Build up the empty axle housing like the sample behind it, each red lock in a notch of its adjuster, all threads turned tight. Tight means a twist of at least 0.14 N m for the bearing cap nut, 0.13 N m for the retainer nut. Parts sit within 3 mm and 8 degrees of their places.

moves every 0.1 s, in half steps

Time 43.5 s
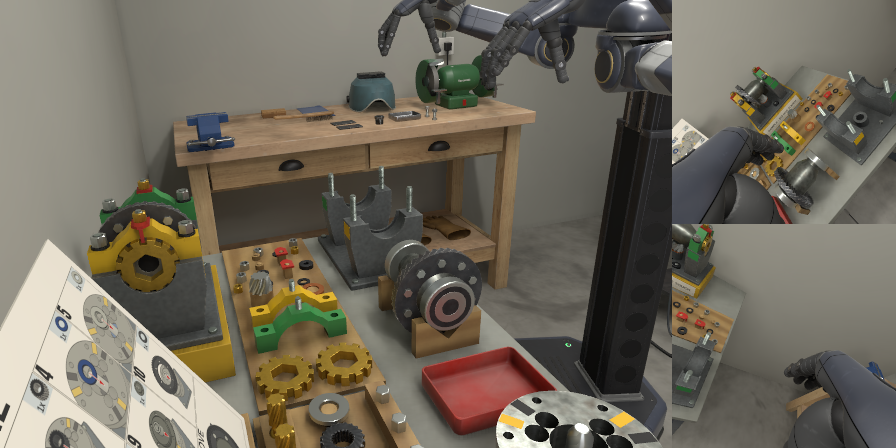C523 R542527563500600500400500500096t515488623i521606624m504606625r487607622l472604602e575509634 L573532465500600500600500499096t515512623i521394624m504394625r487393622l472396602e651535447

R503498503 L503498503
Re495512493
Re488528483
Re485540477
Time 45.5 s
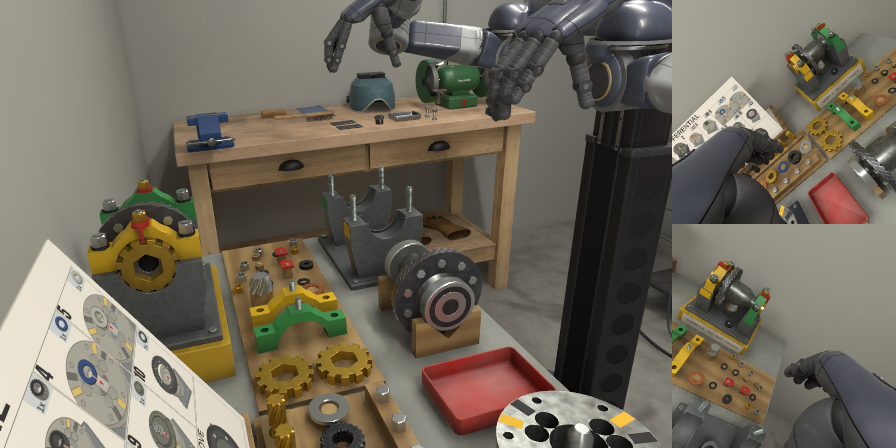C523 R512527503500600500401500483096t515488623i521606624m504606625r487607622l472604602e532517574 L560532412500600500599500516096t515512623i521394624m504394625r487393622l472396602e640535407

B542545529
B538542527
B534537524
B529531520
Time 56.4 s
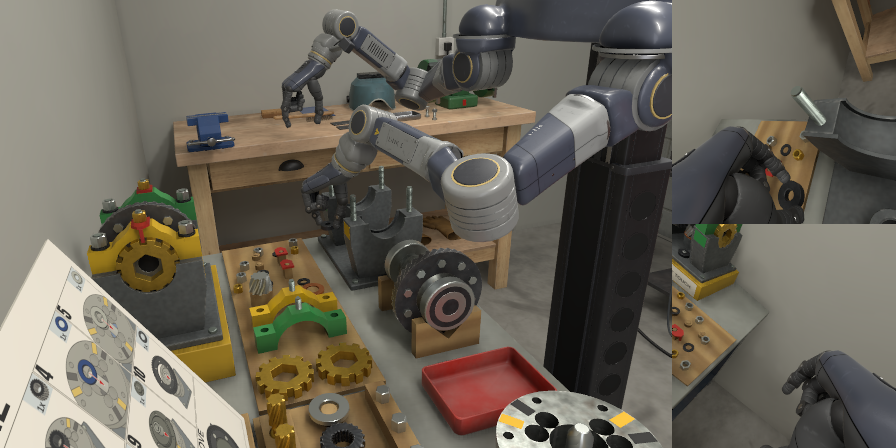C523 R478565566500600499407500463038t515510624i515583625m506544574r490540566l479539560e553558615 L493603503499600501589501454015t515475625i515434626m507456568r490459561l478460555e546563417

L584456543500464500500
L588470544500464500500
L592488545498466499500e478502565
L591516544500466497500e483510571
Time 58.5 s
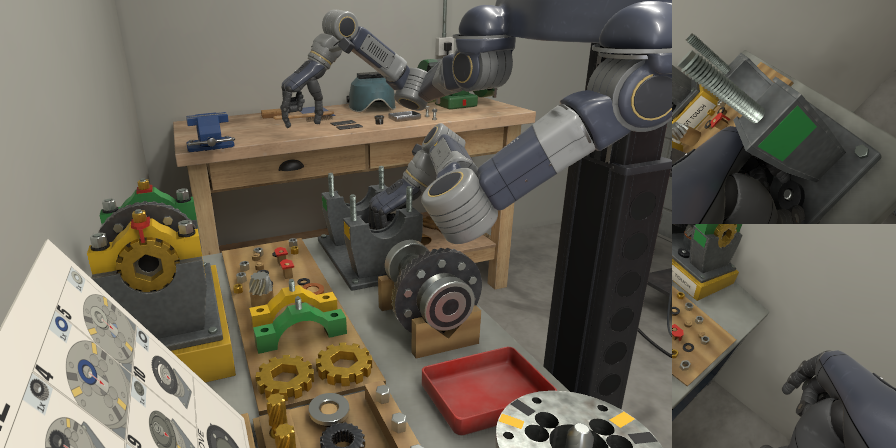C523 R478565566500600499407500463038t515510624i515583625m506544574r490540566l479539560e553558615 L523622519498600500600502508015t515475625i515434626m507456568r490459561l478460555e545576442

hold
L503500500
Lt500496499i500504499
Lt500499500i500501500
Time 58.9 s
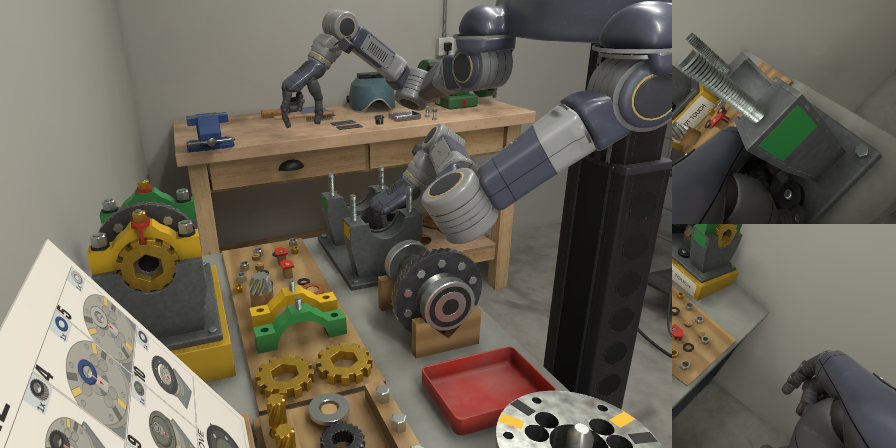C523 R478565566500600499407500463038t515510624i515583625m506544574r490540566l479539560e553558615 L523622519499600500600501507015t515475625i515434626m507456568r490459561l478460555e545576442

Lt500501500i500499500
Lt500503500i500498500
Lt500504500i500497500
Lt500505500i500496500
Lt500507500i500494500m500500502r500500502l500500502
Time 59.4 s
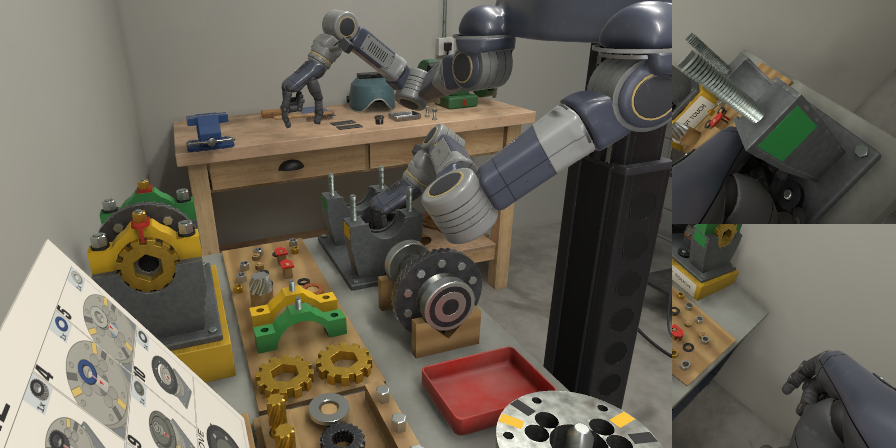C523 R478565566500600499407500463038t515510624i515583625m506544574r490540566l479539560e553558615 L523622519499600500600501507020t515478625i515430626m507456568r490459561l478460555e545576442

Lt500506500r500501503
Lt500505500m500501505
Lr500500502l500500502
Lr500500502
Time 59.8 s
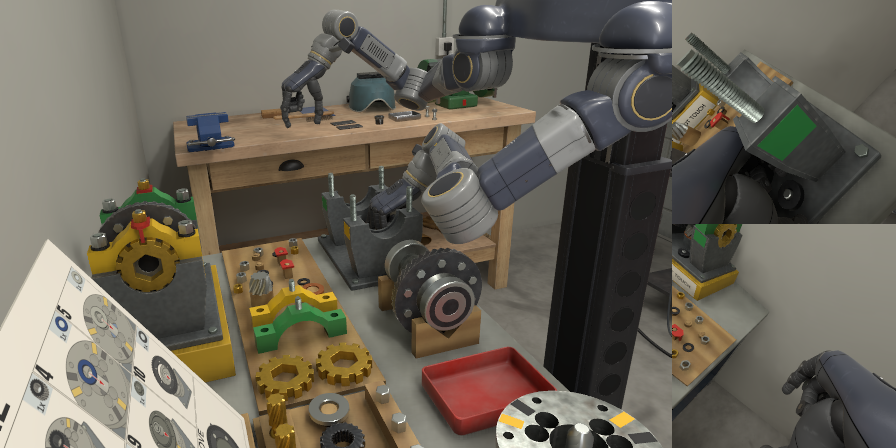C523 R478565566500600499407500463038t515510624i515583625m506544574r490540566l479539560e553558615 L523622519499600500600501507027t515484625i515426626m507457572r490460564l478460557e545576442

Lt500498500m500500501
Lr500500501
Lt500497500l501501501
hold
Lt500497500r500500501
Lm500500501
Lt500498499
L501500498
hold
L501500498
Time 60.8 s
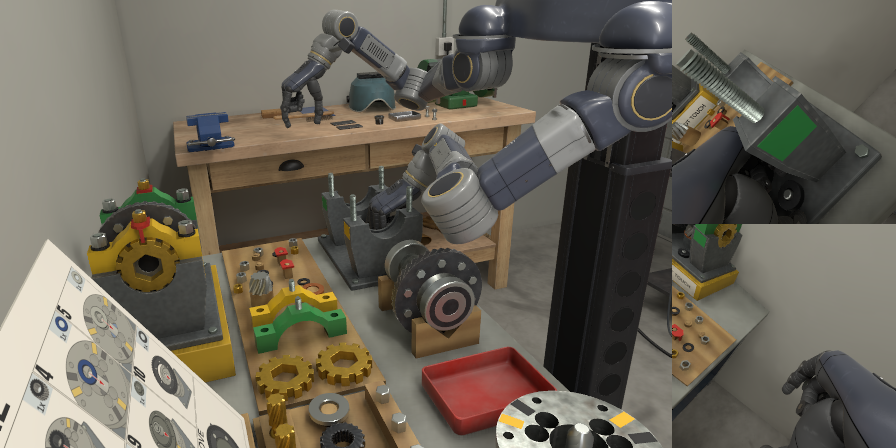C523 R478565566500600499407500463038t515510624i515583625m506544574r490540566l479539560e553558615 L523622519499600500600501508024t515480624i515425626m507457574r490460566l479461559e545576442

Lt500500501e496494499
hold
R504488493500498500500 L501488498i500500499
R504472483500492500500e484474500 L501466498
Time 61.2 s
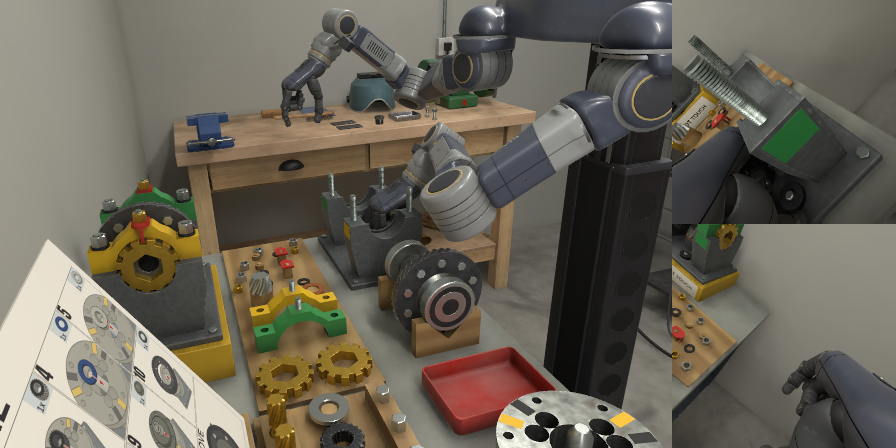C523 R478564565500600499408500462038t515510624i515583625m506544574r490540566l479539560e552557615 L523621519499600500600501508024t515480625i515426625m507457574r490460566l479461559e544575442

R505468460500486500500 L503438497t500501500
R508478428500480500500 L505416494
R510494407502476501500 L503402487e479460501
R509510401502476501500 L502398478e478452495
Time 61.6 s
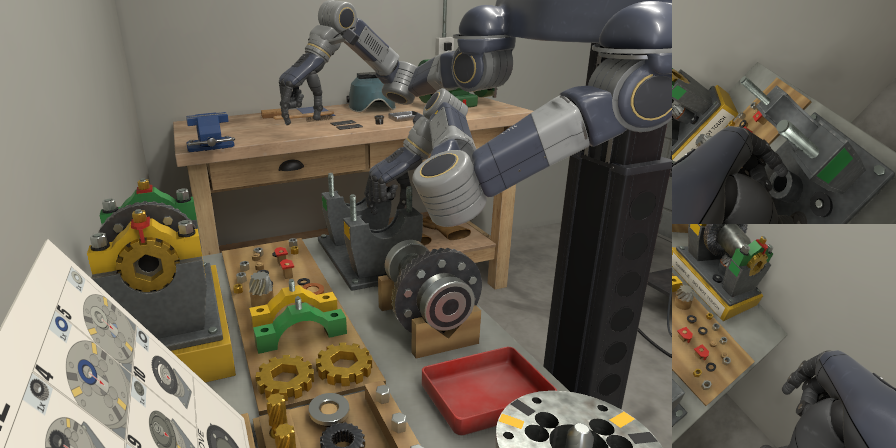C523 R479561549500600500415500448038t515510624i515583625m506544574r490540566l479539560e544553613 L523602517498600500600502507025t515481625i515426625m507457574r490460566l479461559e541568443

R509522401500476500500 L503402468501510498500e485458477
R509528401500476500500 L506410461506524499500e494466448
R511532402500476500500 L507418451507534501500
R510536404500474500500e456514459 L506426443507538501500
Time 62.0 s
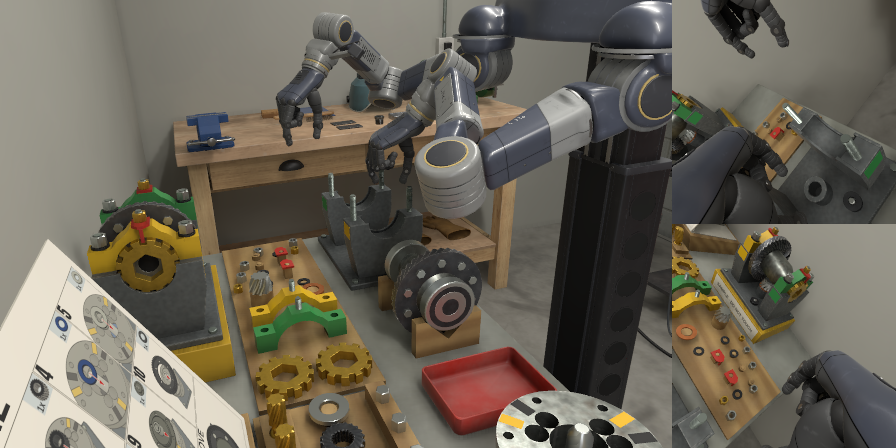C523 R480567528500600501426500433038t515510624i515583625m506544574r490540566l479539560e533554605 L524583508499600504599502488025t515481625i515426625m507457574r490460566l479461559e539561432

R508540405500474500500e461514460 L505434434507538501500
R508542408499476502500e462516455 L506442427507536501500
R510544410499478502500e465518455 L507452423508536499500
R510544410499484502500e464516449 L506460417507538498500
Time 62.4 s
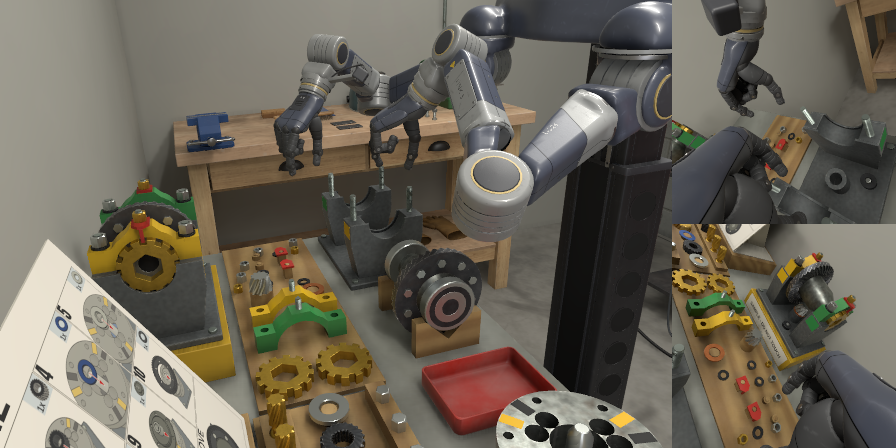C523 R481576510500600501438500422038t515510624i515583625m506544574r490540566l479539560e524557596 L524572494500600509593503465025t515481625i515426625m507457574r490460566l479461559e548561411

R509546411500492500500e465518445 L507466413507538498500
R507550413e468518442 L507474410507538498500
R508554415e473520441 L508480408507538498500
R509556417499500502500e478522442 L508486408505538497500
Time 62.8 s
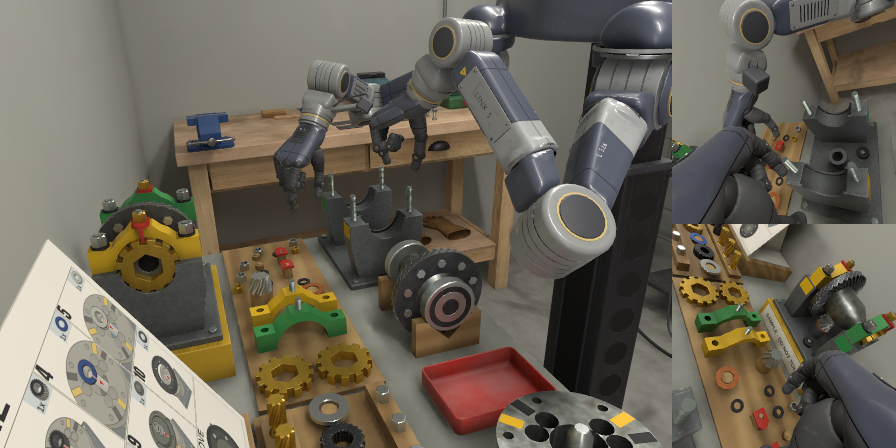C523 R482589488500600501441501419038t515510624i515583625m506544574r490540566l479539560e517561583 L526565472506599515577505437025t515481625i515426625m507457574r490460566l479461559e564567396

R508560421e482524443 L507490410505538497500
R507564425e486524442 L506490409507538495500
R506568433e492528447 L506494409505538494500e538498477
R506570443e498530452 L507496410504538495500e538472464
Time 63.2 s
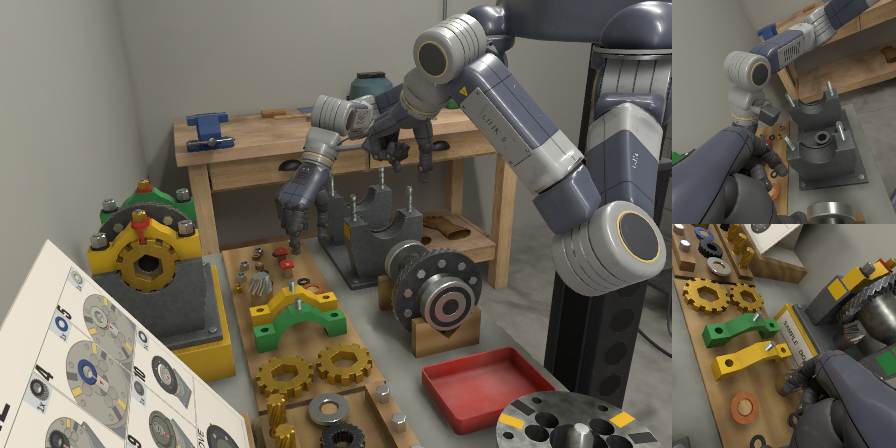C523 R483602474500600501441501419038t515510624i515583625m506544574r490540566l479539560e514566570 L527564454513598517560506420025t515481625i515426625m507457574r490460566l479461559e576570390

R505562460e502526466 L506498411504538495500e540450455
R505546478 L507498413502538494500e537436455
R502528494 L507498425502532494500e525440466
R502512501 L505498444503524497500e512452479
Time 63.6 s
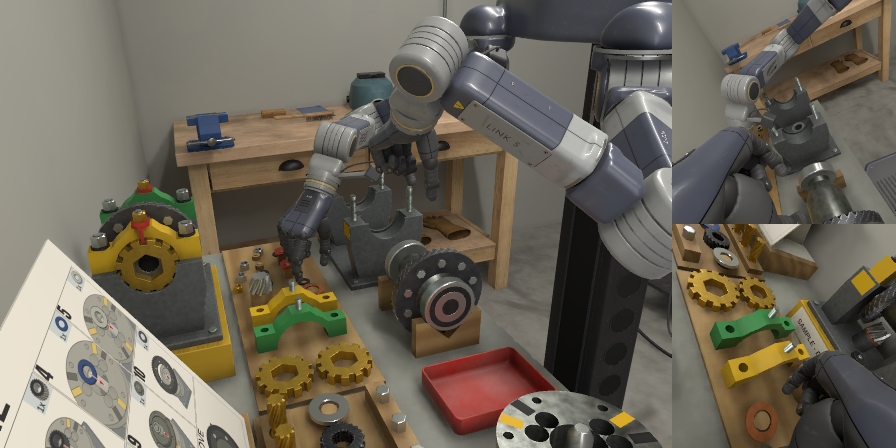C523 R484613467500600501441501419038t515510624i515583625m506544574r490540566l479539560e515571565 L528563433522596515535507406025t515481625i515426625m507457574r490460566l479461559e584559381

L501500467501516498500e505466488
L502500488e498482496
Le496500502
R502498501
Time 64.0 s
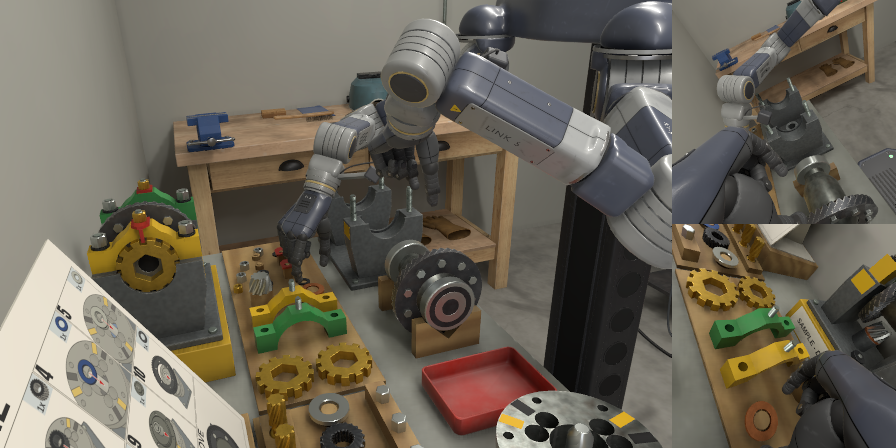C523 R484613468500600500441500419038t515510624i515583625m506544574r490540566l479539560e515571565 L528563430523596514530507405025t515481625i515426625m507457574r490460566l479461559e585555379

hold
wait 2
R500498503 L501498506
hold
hold
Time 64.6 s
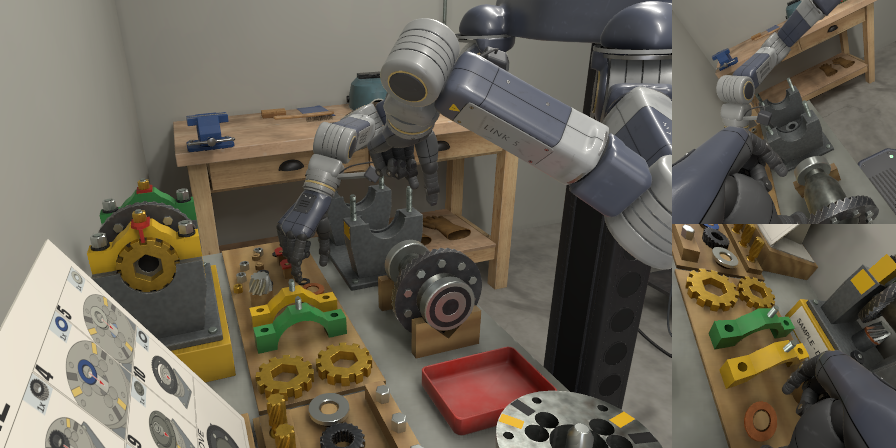C523 R483613468500600500441500419038t515510624i515583625m506544574r490540566l479539560e515571565 L528563431523596514530507405025t515481625i515426625m507457574r490460566l479461559e584555379

hold
R502512501
R503526500
R503532500
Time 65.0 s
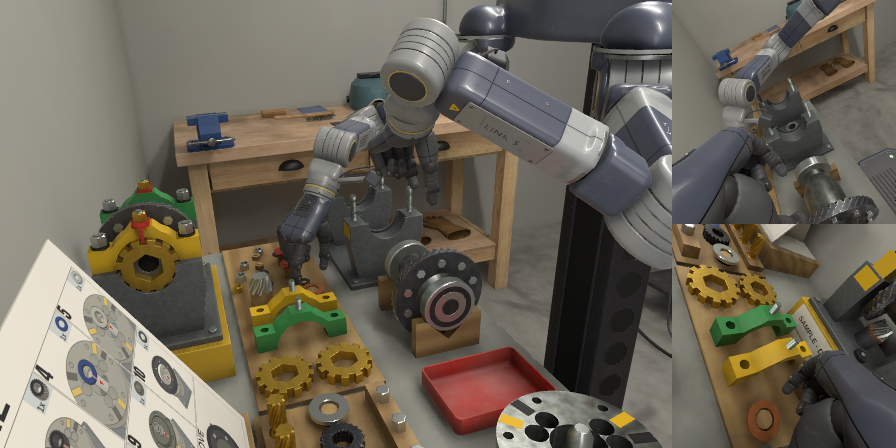C523 R483616467500600500441500419038t515510624i515583625m506544574r490540566l479539560e515572565 L528563431523596514530507405025t515481625i515426625m507457574r490460566l479461559e584555379

R503530500
R503526503
R503522503
R502512501
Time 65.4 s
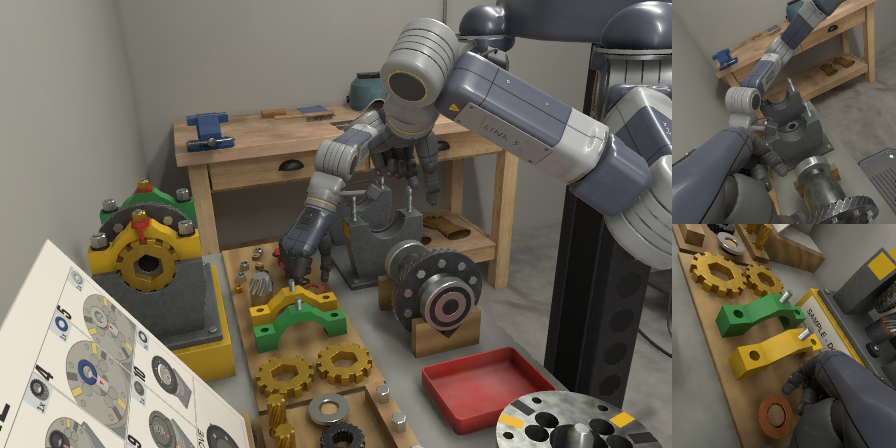C523 R484622467500600500441500419038t515510624i515583625m506544574r490540566l479539560e517575565 L528563431523596514530507405025t515481625i515426625m507457574r490460566l479461559e584555379

R502504501
hold
hold
Rt500504500i500495500
Rt500505500
